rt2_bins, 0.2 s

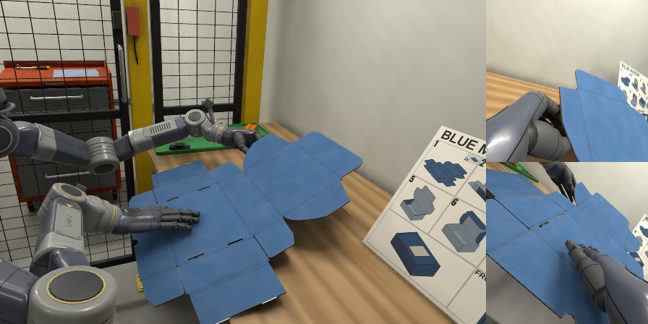R 445 22 807, 33 10 -94, 90 27 34, 33, tips 57 104 74, 26 145 96, 4 158 96, -17 147 94, -39 123 85. L 734 204 937, 22 -90 -38, -97 -17 -18, 3, tips 14 -39 124, 21 -56 125, 4 -56 125, -12 -57 122, -28 -59 109. Base. Camera 453 -671 1321, 24 88 -40, 97 -24 6

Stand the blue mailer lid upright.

0 128 128 126 128 127 128 205 128 128 128 128 128 128 129 129 127 128 128 128 128 128 128 112 119 149 135 130 127 246 128 128 128 128 128 128 128 128 128 128 128 128 128 128 128 128 128 128
